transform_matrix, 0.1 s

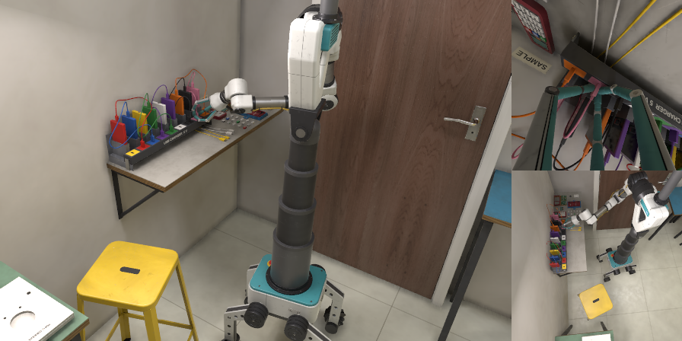R 583 -331 897, 77 -17 -62, 18 98 -4, 4, tips 0 -10 198, 2 6 197, -6 6 198. Base. Camera -279 1322 1737, 27 -81 -52, -94 -34 4
matrix: -0.616 0.181 0.767 0.583 0.078 0.982 -0.169 -0.331 -0.784 -0.045 -0.619 0.897; gripper: 0.004; thumb: 0.000 -0.010 0.198; index: 0.002 0.006 0.197; middle: -0.006 0.006 0.198
base: 0.000 0.000 0.000

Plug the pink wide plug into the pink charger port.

matrix: -0.621 0.182 0.762 0.583 0.081 0.982 -0.168 -0.332 -0.779 -0.042 -0.625 0.900; gripper: 0.005; index: 0.002 0.007 0.197; middle: -0.007 0.005 0.198
